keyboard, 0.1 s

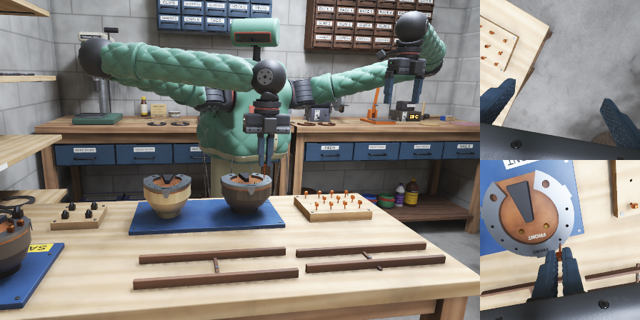R 68 210 849, 0 100 -5, 99 1 16, 8. L 497 57 1061, 0 100 0, 90 0 43, 110. Base. Camera 1198, 1 24 97, 100 -2 0

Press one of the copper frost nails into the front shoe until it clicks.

R> x7
